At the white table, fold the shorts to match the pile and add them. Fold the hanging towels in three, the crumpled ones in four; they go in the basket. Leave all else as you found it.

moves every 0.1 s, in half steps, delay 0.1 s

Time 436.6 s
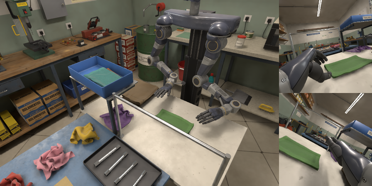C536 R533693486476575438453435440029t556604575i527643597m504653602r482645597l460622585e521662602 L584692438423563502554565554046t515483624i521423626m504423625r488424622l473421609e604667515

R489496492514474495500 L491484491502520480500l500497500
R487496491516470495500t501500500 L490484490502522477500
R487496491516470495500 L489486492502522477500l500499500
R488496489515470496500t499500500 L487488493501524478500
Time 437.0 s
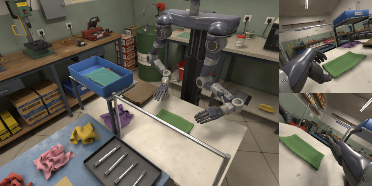C536 R531692484491582444464445425029t556604574i527643597m504653602r482645597l460623585e519660606 L582689436435575515572553545054t515488624i521419625m504419625r487418622l473416609e610668510

R490496490514470498500t497501500 L487490493500524480500
R490496490514470498500e444486482 L486492492497524480500
R490498490513470499500t499500500e446484476 L487494493495524484500
R491498489512474501500e468492479 L489496495493524485500
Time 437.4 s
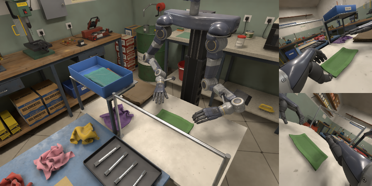C536 R528692481504588453482455413029t554605574i527643597m504653602r482645597l460623585e510658604 L579688435451584524586541530054t515488624i521419625m504419625r487418622l473416609e617668502

R490500490510476503500t502499500e502506484 L488496496492522487500
R491500491509474504500e528518486 L488498496491524489500
R493500490508474506500e546528481 L488498496490526490500
R493504490507474507500e563534471 L487500498490526490500
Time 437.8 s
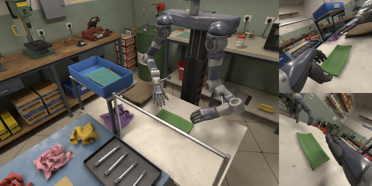C536 R526692479510592462500462408029t556604574i527643597m504653602r482645597l460623585e509658600 L577687434465590527594533511054t515488624i521419625m504419625r487418622l473416609e622667494

R495506489507472507500e585538458 L487504498490524490500
R495504489505476506500e602536448 L488504499490522493500
R501512498505482504500e618528442 L490504500492518494500
R502516501508486503500e636518425 L492504501494516495500
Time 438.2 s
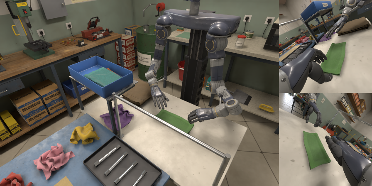C536 R525694477513594468519466408029t556604574i527643597m504653602r482645597l460623585e526666592 L575689433475594525596527492054t515488624i521419625m504419625r487418622l473416609e624665487

R497508493505482506500e627504397 L489506502491518496500
R493506485504476508500e592490386 L484510501489524495500e495494476
R495514484507474507500 L482514502487530493500
R493520485509474509500 L480516503486532495500
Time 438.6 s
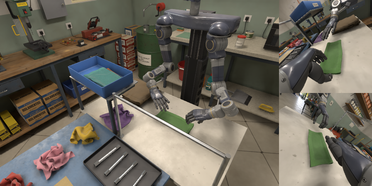C536 R525696475514596474533471410029t556604574i527643597m504653602r482645597l460623585e551667572 L572691433483596522594522474054t515488624i521419625m504419625r487418622l473416609e624664483

R495522486509474509500 L479516505486530495500
R497522488509476509500 L481518506485530497500
R498524489509476509500 L481520506484532498500
R498524489507478507500 L483520507486530499500
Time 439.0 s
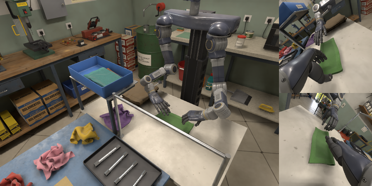C536 R524702471512598484552480417029t556604574i527643597m504653602r482645597l460623585e553663556 L568695433491599515586515450054t515488624i521419625m504419625r487418622l473416609e624663477

R497520490505482506500 L484516505487526501500
R497516493504486505500 L488514503489520502500
R500508497502492504500 L494508505492514501500
R502502501500496503500
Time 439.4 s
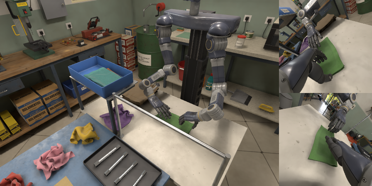C536 R523706469510599489563485424029t556604574i527643597m504653602r482645597l460623585e551661548 L565699433493599507575510435054t515488624i521419625m504419625r487418622l473416609e623661474

L500498503
hold
R499500502
hold
hold
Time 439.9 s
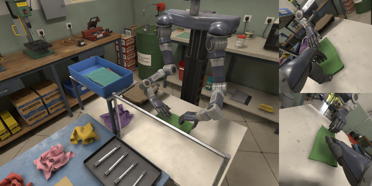C536 R523706469509599489564486424029t556604574i527643597m504653602r482645597l460623585e551661548 L565699433492600506574510433054t515488624i521419625m504419625r487418622l473416609e623661474

R500498503
hold
R499498504 L499498504
hold
R500498503
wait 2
R500502503 L500502503
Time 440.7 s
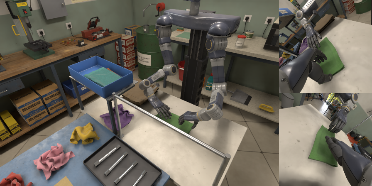C536 R523706469509599489564486424029t556604574i527643597m504653602r482645597l460623585e550661548 L565699433492600506574510434054t515488624i521419625m504419625r487418622l473416609e623662474

R500506503 L500506503
R501512506 L500510503
R501516506 L500512503
R502518504 L499514502
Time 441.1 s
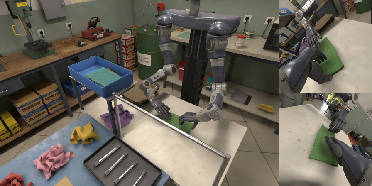C536 R523708470509599489564486424029t556604574i527643597m504653602r482645597l460623585e550661548 L565701433493600506574510434054t515488624i521419625m504419625r487418622l473416609e623662475

R500518503 L499514502
R499518504 L502514501
R501518506 L502514501
R502514504 L500512503
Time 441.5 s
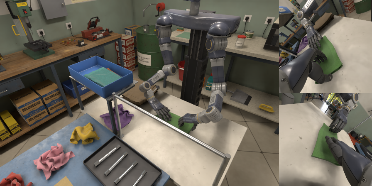C536 R523712470509599489564486424029t556604574i527643597m504653602r482645597l460623585e550661549 L565704433493600507574510434054t515488624i521419625m504419625r487418622l473416609e622662475

R500508503 L500508503
hold
R500502503
hold
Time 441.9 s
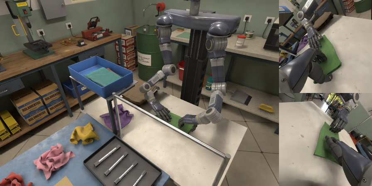C536 R523714470509599489564486424030t556604574i527643597m504653602r482645597l460623585e550662549 L565705433492600506574510434054t515488624i521419625m504419625r487418622l473416609e622662475

hold
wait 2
R500502500 L498504503t500495500i500505500m500505500r500505500l500505500
R500504500 L495504506
R500504503 L494504508i500505500m500505500r500505500l500504500
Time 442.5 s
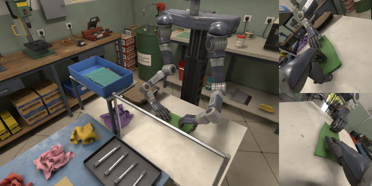C536 R523715470509599489564486424030t556604574i527643597m504654602r482645597l460623585e550662549 L565706433493600506574509434053t515488624i521420625m504420625r487419622l473417609e622662475

L495504506t500495500i500505500m500505500r500506500l500505500
L497504508502500501500i500505500m500505500r500506500
L496504509503500502500t500495500i500505500m500505500r500506499l500505500
L494504508503500502500t500495500i500505500m500505500r500506500l500505500
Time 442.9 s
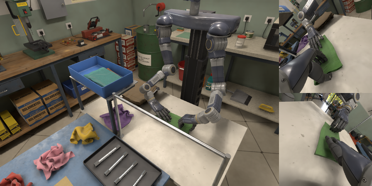C536 R523715470509599489564485424030t556604574i527644597m504654601r482645597l460623585e550662550 L564706434492600506574510434044t515485624i521426625m504425625r487427622l473424609e622662475

Rm501498502 L495506506503500502500t500495500i500505500m500505500r500506500l500505500
Ri499500500 L495506506503500502500t500495500i500505500m500505500r500505500l500505500
Rm501498503 L494506508504500505500t500494500i500506500m500505500r500506500l500505500
L494506508505500506500i500506500m500505500r500506500l500505500
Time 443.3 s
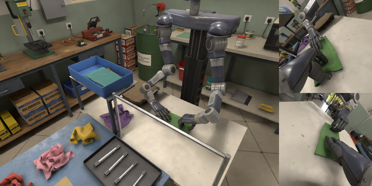C536 R523715470509599489564485424030t556604574i527644597m504654601r482645597l460623585e550662550 L563705435491599508574512434037t515483624i521431626m504431625r487434622l472430609e622662475

L496506509505500506500t500494500i500506500m500505500r500506500l500505500
R500500500m501497503 L496508509506500505500t500494500i500507500m500505500r500506500l500505500
L494508508508500506500t500494500i500507500m500506500r500506500l500505500
L494508508509502509500t501493500i500507500m500506500r500506500l500505500
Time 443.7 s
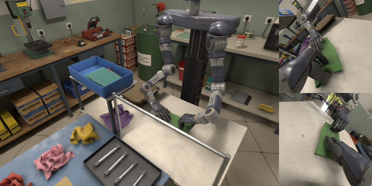C536 R523715470509599489564485424030t556604574i526644597m504654601r482645597l460623585e550662549 L562705436488599510574516434027t514479624i521438626m504437626r487441622l472437609e622662476

L497508508507500510500t500493500i500508499m500506500r500506500l500505500
L497510508507500507500t500493500i500508499m500506499r500506499l500506500
Rm500497503 L497510508506500505500t500493500i500508499m500506499r500506499l500506500
L497510508505500504500t501493500i499507499m500506500l500506500
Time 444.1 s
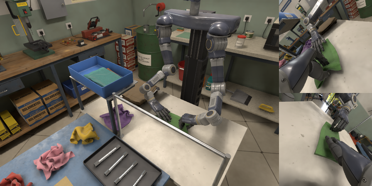C536 R523715470509599489564485424030t556604574i526644597m505654601r482645597l460623585e550662549 L561705436483597515573523435014t514474625i522446626m504443626r487449622l472443609e621662475

Rm500497504 Lt501498500i499506498m500506500l500506500
Li499504498m500507499
Lt501494499i500503499m500503498
Ri501500500 L500510503502500501500t503479494i499510496m500505496
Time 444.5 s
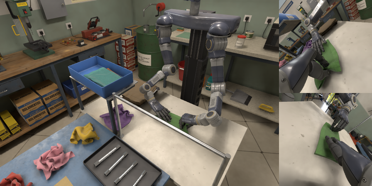C536 R523715470509599489564485424030t556604574i526644597m504654602r482645597l460623585e550662549 L561705437481597516572525435009t514473625i521450625m504448627r487452621l472451610e621662475

Lt505464486i498517492m501509494
Lt506456479i497522489m501511494
hold
Rm500496503
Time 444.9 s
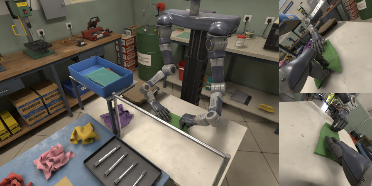C536 R523715470509599489564485424030t556604574i527644596m505654602r482645597l460623585e550662549 L561705437481597517572525435004t514469624i521451625m504449625r487452621l472451609e621662475

Lt507457479i497523488m501512494
hold
L498506503m502512494
Rm500497504 L496500505
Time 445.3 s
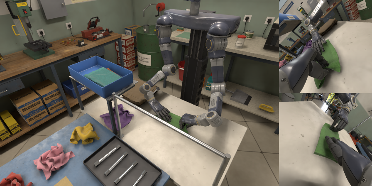C536 R524715470509599489564485424030t556604574i527644596m505653601r482645597l460623585e550662549 L561705437481597517572525435003t514469624i521451625m502450625r487452621l472451609e621662475

L495490506498500499500t507457479
L494478508497500498500m503512495
L494470508496500495500
L492466511495500494500
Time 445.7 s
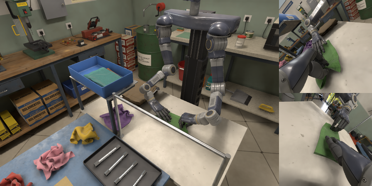C536 R523715470509599489564485424030t556604574i527644596m505653602r482645597l460623585e550662549 L560703437482597516572524435003t514468624i521451625m504450625r487452621l472451609e621662476

L488466513495500494500m497512493e504498498
Rm499497504 L484466515493500493500
L483466517491500491500
L479470522491500489500t506457478
